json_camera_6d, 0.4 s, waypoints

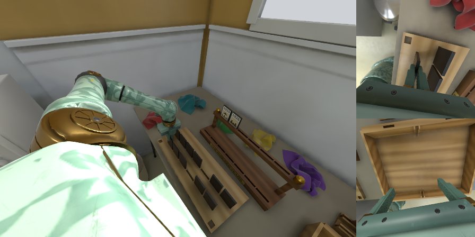R 450 437 153, 1 73 68, 61 54 -58, 110. L -46 109 696, -1 73 68, 86 -35 38, 7. Base. Camera 1406, 0 -73 -68
{"right": {"position": [0.450, 0.437, 0.153], "rotation": [0.789, -0.423, 0.445, 0.614, 0.536, -0.580], "gripper": 0.110}, "left": {"position": [-0.046, 0.109, 0.696], "rotation": [-0.516, -0.588, 0.623, 0.856, -0.348, 0.381], "gripper": 0.007}, "base": [0.000, 0.000, 0.000]}

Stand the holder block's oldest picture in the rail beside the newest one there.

{"right": {"position": [0.450, 0.437, 0.153], "rotation": [0.789, -0.423, 0.445, 0.614, 0.536, -0.579], "gripper": 0.110}, "left": {"position": [-0.037, 0.063, 0.651], "rotation": [-0.577, -0.559, 0.595, 0.817, -0.391, 0.424], "gripper": 0.000}, "base": [0.000, 0.000, 0.000]}
